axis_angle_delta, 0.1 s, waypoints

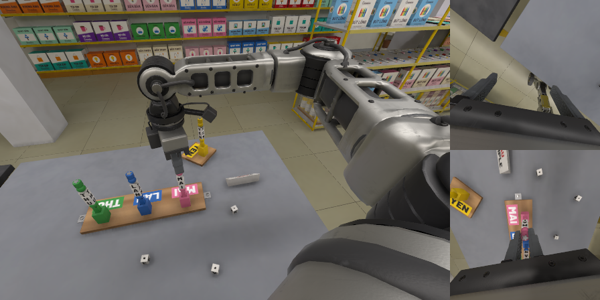R 430 -171 168, 1 0 -100, -96 27 0, 15. L 385 371 202, 0 0 -100, 0 -100 0, 110. Base. Camera 105 -53 495, 59 -48 -65, -63 -78 0

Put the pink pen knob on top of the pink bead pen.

right position: -0.1 0.0 0.0; rotation: -0.24 0.22 0.94 0.8; gripper: 2.5
left position: 0.0 -0.1 0.0
base: 0.0 0.0 0.0
